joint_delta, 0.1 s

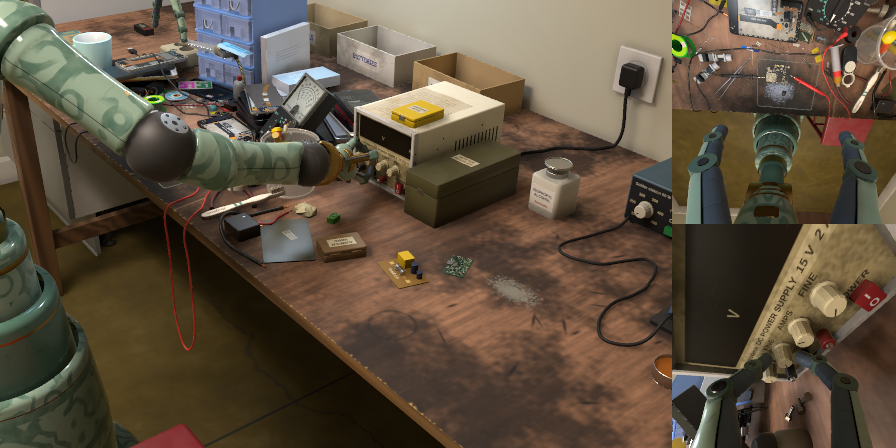R joints 42 50 -53 66 -31 7 -116, 563 -299 49, 90 28 -33, -14 -54 -83, 17, tips 0 -14 96, 0 14 97. L joints 85 11 -64 98 84 -116 174, 365 -27 234, -4 0 -100, 0 -100 0, 83, tips 0 50 96, 0 -49 97. Torso joints 339. Camera -223 -1231 625, 53 69 -50, 79 -61 1

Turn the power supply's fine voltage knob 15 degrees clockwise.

R501497501496500502499501t500500500
